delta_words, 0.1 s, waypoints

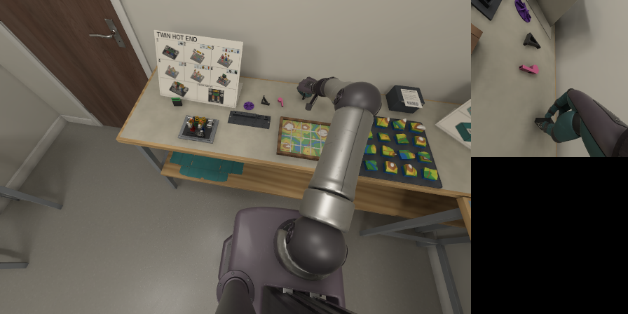R 361 755 763, 33 87 37, -73 -2 68, 0, tips 15 38 124, 16 58 125, 6 44 66, -9 40 59, -21 40 53. Base. Camera 792, 0 88 47, 100 0 0

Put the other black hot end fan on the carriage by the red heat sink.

R left 7 up 29 near 7 ccw 1t501512496i501489496m500500497r500501498l500501498 B500500500
